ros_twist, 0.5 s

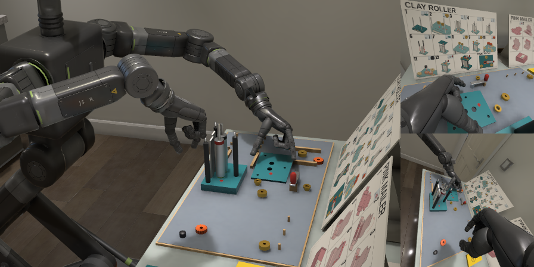R 482 -238 245, 0 0 -100, 64 76 0, 11, tips 15 28 124, 15 66 125, 7 43 74, -10 40 66, -21 40 59. L 606 96 58, -1 -65 -76, -100 0 0, 69, tips 15 11 124, 15 -104 124, 6 -43 74, -10 -40 66, -21 -39 60. Base. Camera 895 -1253 821, -31 84 -45, 94 32 -6

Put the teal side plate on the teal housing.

right_twist: {linear: {x: 0.000, y: 0.000, z: 0.000}, angular: {x: 0.00, y: 0.00, z: 0.00}}
right_gripper: {position: 0.011}
right_thumb: {thumb_x: 0.000, thumb_y: 0.000, thumb_z: 0.000}
right_index: {index_x: 0.000, index_y: 0.000, index_z: 0.000}
right_middle: {middle_x: 0.000, middle_y: 0.000, middle_z: 0.000}
right_ring: {ring_x: 0.000, ring_y: 0.000, ring_z: 0.000}
right_little: {little_x: 0.000, little_y: 0.000, little_z: 0.000}
left_twist: {linear: {x: -0.001, y: 0.000, z: -0.049}, angular: {x: -0.01, y: -0.01, z: 0.00}}
left_gripper: {position: 0.069}
left_thumb: {thumb_x: 0.000, thumb_y: 0.000, thumb_z: 0.000}
left_index: {index_x: 0.000, index_y: 0.000, index_z: 0.000}
left_middle: {middle_x: 0.000, middle_y: 0.000, middle_z: 0.000}
left_ring: {ring_x: 0.000, ring_y: 0.000, ring_z: 0.000}
left_little: {little_x: 0.000, little_y: 0.000, little_z: 0.000}
cmd_vel: {linear: {x: 0.000, y: 0.000}, angular: {z: 0.000}}
